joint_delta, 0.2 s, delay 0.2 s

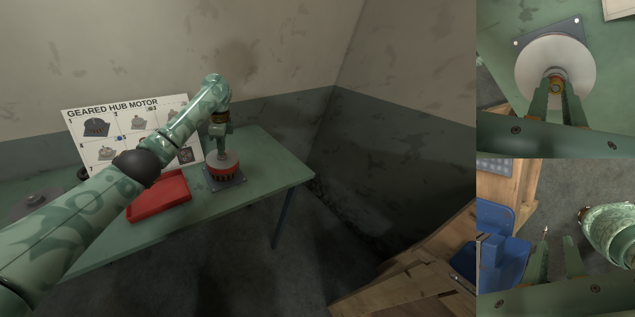R joints 113 125 -86 137 -135 135 -103, 205 -483 155, -1 -1 -100, -91 41 0, 21. L joints 82 9 -42 58 111 -152 -172, 628 154 132, 0 1 -100, 100 6 0, 18. Torso joints 278. Base. Camera 175 15 482, 76 13 -64, 17 -99 0

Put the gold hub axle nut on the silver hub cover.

R500500500499500500500500 L495498504505497504494512 B500500500
